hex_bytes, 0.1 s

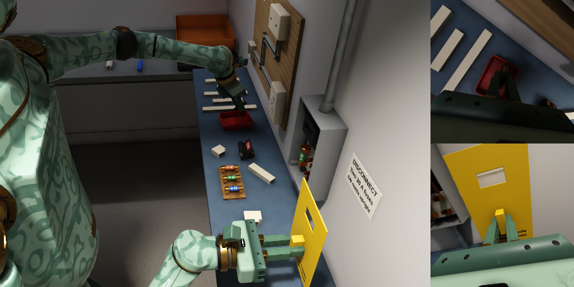R 163 561 401, 99 -1 10, 10 1 -99, 15. L 92 624 1026, 38 91 17, 47 -3 -88, 12. Base. Camera 700, 1 61 79, 100 -1 0

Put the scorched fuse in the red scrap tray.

800800800800800800FFF8067FD800800800800FFF800800800
